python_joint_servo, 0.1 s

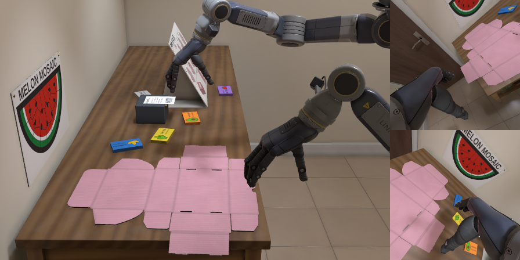R joints 27 84 -64 57 60 -83 22, 662 -201 1022, -18 -1 -98, 98 5 -18, 96, tips 15 -12 123, 21 106 124, 4 106 125, -13 107 122, -28 104 102. L joints 60 52 -56 114 43 -98 22, 475 274 988, -3 0 -100, -100 2 2, 94, tips 15 6 125, 21 -102 125, 4 -104 126, -12 -102 122, -28 -101 104. Torso joints 570. Base. Camera 639 1071 1464, 1 -91 -42, -100 -1 -1
right.servo_j([0.468, 1.461, -1.117, 0.998, 1.041, -1.446, 0.382])
right.gripper.move(0.096)
right.move_thumb(0.015, -0.012, 0.123)
right.move_index(0.021, 0.106, 0.124)
right.move_middle(0.004, 0.106, 0.125)
right.move_ring(-0.013, 0.107, 0.122)
right.move_little(-0.028, 0.104, 0.102)
left.servo_j([1.045, 0.904, -0.977, 1.982, 0.743, -1.710, 0.379])
left.gripper.move(0.094)
left.move_thumb(0.015, 0.006, 0.125)
left.move_index(0.021, -0.102, 0.125)
left.move_middle(0.004, -0.104, 0.126)
left.move_ring(-0.012, -0.102, 0.122)
left.move_little(-0.028, -0.101, 0.104)
torso.move(0.570)
base.move(0.000, 0.000, 0.000)

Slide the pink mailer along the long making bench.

right.servo_j([0.469, 1.461, -1.116, 1.000, 1.042, -1.447, 0.383])
left.servo_j([0.939, 0.970, -0.951, 1.866, 0.750, -1.694, 0.395])
left.gripper.move(0.087)
left.move_thumb(0.015, 0.004, 0.124)
left.move_index(0.021, -0.098, 0.125)
left.move_middle(0.004, -0.101, 0.125)
left.move_ring(-0.012, -0.099, 0.122)
